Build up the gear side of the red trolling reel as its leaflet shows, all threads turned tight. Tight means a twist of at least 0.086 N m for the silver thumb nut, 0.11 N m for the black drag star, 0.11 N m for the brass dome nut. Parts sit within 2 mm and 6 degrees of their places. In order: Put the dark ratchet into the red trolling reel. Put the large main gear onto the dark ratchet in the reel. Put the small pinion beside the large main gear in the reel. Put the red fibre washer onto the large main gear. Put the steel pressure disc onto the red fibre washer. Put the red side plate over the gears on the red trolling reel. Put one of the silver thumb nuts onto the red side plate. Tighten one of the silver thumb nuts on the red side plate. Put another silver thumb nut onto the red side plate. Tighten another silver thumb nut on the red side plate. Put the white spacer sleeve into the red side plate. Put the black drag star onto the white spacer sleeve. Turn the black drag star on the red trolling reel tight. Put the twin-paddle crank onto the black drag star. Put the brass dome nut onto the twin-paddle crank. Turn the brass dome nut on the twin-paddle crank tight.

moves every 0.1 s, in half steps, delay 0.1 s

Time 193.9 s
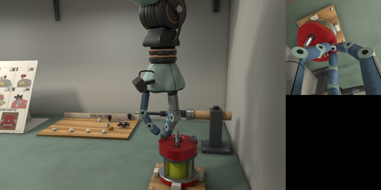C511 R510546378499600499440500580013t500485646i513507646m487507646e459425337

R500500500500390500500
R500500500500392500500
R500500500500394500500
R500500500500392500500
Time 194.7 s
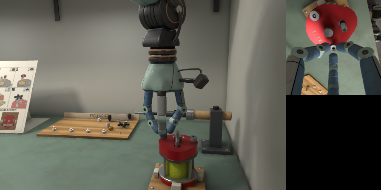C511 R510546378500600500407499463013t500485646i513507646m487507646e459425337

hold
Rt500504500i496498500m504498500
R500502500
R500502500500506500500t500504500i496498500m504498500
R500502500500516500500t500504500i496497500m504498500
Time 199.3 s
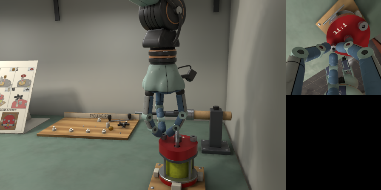C511 R510546378499600499532500405013t500485647i513508647m487508646e459425337

R500500500500392500500
R500500500500392500500
R500500500500392500500
R500500500500392500500
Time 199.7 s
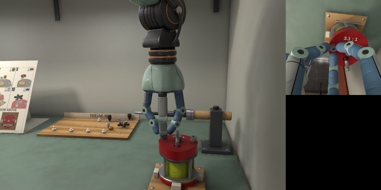C511 R510546378499600500591500459013t500485647i513508646m487508646e459425337

R500500500500392500500
R500500500498392499500
R500500500498394499500
R500500500500394500500
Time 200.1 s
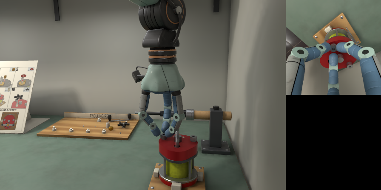C511 R510546378500600499593501538014t500485647i513508646m487508646e459425337

R500500500500392500500
R500500500500392500500
R500502500500392500500
R500502500500392500500
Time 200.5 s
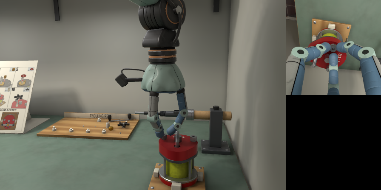C511 R510546378499600500536501593014t500485647i513508646m487508646e459425337

R500500500498392499500
R500500500498390499500
R500500500500392500500
R500500500500392500500
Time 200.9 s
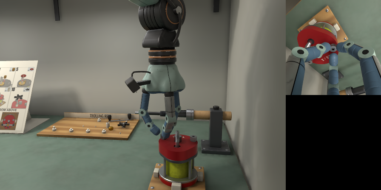C511 R510546378499600499456500590014t500485647i513508646m487508646e459425337

R500500500500394500500
R500500500500394500500
R500500500498392499500
R500500500498390499500
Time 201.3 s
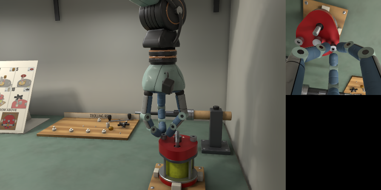C511 R510546378499600499405500530014t500485647i513508646m487508646e459425337

R500500500500390500500
R500500500500400500500
R500500500500438500500
R500500500500478500500
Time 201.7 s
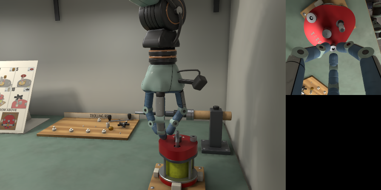C511 R510546378499600499407499464014t500485647i513508646m487508646e459425337

hold
hold
Rt500505500i497498500m504497500
hold
Rt500505500i497498500
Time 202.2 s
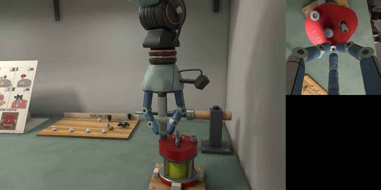C511 R510546378499600499408499462010t500488647i512507646m489507647e459425337

Rt500500499i496498500m504497500
R500502500m501500500
R500506500i496498501
R500510500i496498500m499500499
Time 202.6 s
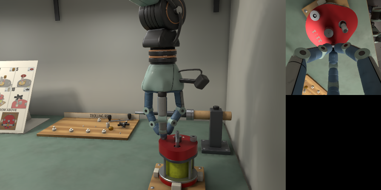C511 R510546378499600499408499462005t500489646i509505647m491505647e459425337

Rt500499501i495497500
Rt500501499i497498498m504498498
Rt500506497i491495494m511495495
Rt500511494i486492490m516492491
R501510503t500511494i483491489m517491490
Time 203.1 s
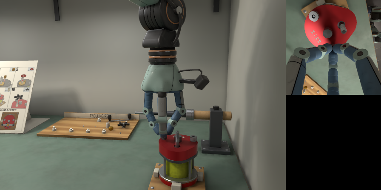C511 R510546378499600499408499462001t500491645i507503646m492504646e459425337

R503510504500502500500
R503510504500512500500i484492490
R501510503501526498500
R501510503501560498500
